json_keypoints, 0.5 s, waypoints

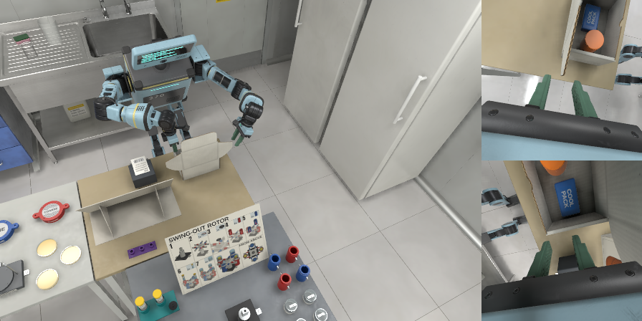R 556 -84 176, -3 7 -100, 100 -3 -4, 36. L 661 220 195, 0 -46 -89, -100 3 -1, 37. Base. Camera 1697 -305 1483, -55 30 -78, 43 90 5
{"right": {"points": [559.8, -92.0, 295.5, 528.0, -83.2, 176.8, 583.7, -85.1, 174.8]}, "left": {"points": [661.4, 274.8, 301.9, 632.6, 220.9, 194.8, 689.4, 219.4, 195.3]}, "base": [0.0, 0.0, 0.000]}

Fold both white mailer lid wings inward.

{"right": {"points": [567.2, -220.9, 306.2, 540.2, -187.0, 190.9, 595.9, -189.6, 190.6]}, "left": {"points": [661.2, 274.8, 302.4, 632.5, 221.0, 195.2, 689.2, 219.5, 195.8]}, "base": [0.0, 0.2, 0.000]}
